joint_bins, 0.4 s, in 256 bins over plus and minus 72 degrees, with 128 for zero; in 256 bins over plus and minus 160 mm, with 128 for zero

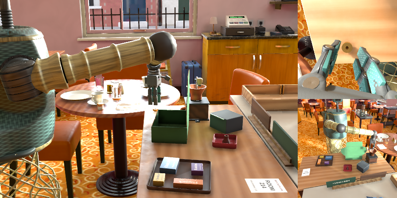R joints 101 11 71 89 -78 -73 -62, 741 154 862, 1 0 -100, -69 -72 -1, 41. Torso joints 581. Base. Camera 18 -1481 1408, 37 88 -29, 92 -39 -2

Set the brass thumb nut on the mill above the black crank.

127 128 128 128 127 128 128 93 128 128 128 128
